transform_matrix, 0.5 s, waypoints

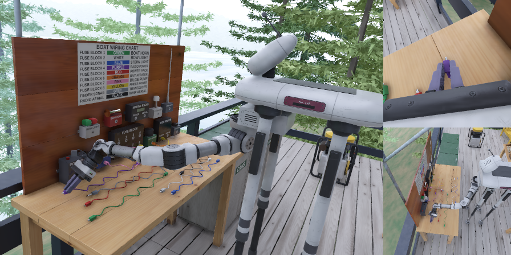R 803 500 54, 19 68 -71, 96 -27 0, 13. Base. Camera -141 1242 732, 44 -85 -30, -87 -49 11
matrix: 0.187 0.963 0.193 0.803 0.681 -0.269 0.681 0.500 0.708 0.004 -0.707 0.054; gripper: 0.013
base: 0.000 0.000 0.000

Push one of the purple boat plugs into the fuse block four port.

matrix: 0.454 0.769 0.450 0.814 0.545 -0.639 0.543 0.311 0.705 -0.001 -0.709 0.099; gripper: 0.007
